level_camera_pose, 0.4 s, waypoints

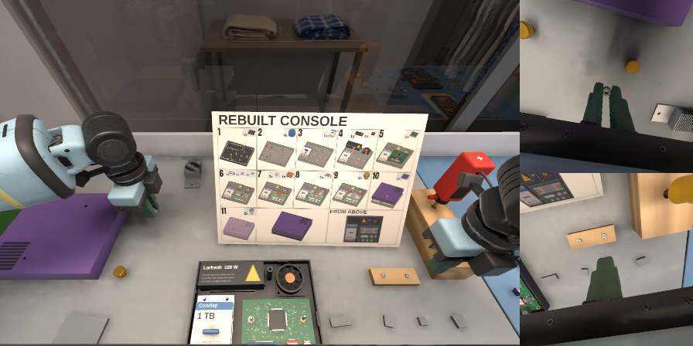R 310 409 156, 0 100 0, 100 0 2, 0. L -249 454 303, -1 100 1, 0 -1 100, 11. Base. Head 0 47. Camera 521, 0 74 68, 100 0 0
R577602289500600500600500502000 L438613326499600501500499600011 B500500500 E500500

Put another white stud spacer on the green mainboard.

R577602289500600500600500502002 L473614304500600500499500600000
